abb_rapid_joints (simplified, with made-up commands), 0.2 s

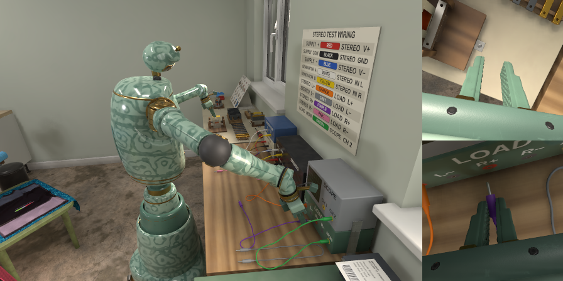R joints 91 70 -117 85 82 -41 51, 517 -511 45, 40 -9 -91, -20 -98 0, 10. L joints 2 60 17 109 91 -101 40, 444 505 161, 39 1 -92, 1 -100 -1, 23. Torso joints 311. Base. Camera 58 -1135 707, 19 89 -41, 97 -24 -7
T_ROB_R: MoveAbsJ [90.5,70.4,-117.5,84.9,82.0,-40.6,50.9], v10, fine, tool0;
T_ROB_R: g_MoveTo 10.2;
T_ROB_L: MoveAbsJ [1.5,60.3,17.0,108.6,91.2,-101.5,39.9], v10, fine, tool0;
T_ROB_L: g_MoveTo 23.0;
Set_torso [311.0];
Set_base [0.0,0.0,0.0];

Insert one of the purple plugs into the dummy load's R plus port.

T_ROB_R: MoveAbsJ [89.9,69.3,-117.0,81.7,85.0,-39.2,47.0], v80, fine, tool0;
T_ROB_R: g_MoveTo 0.0;
Set_base [-0.1,0.0,0.0];
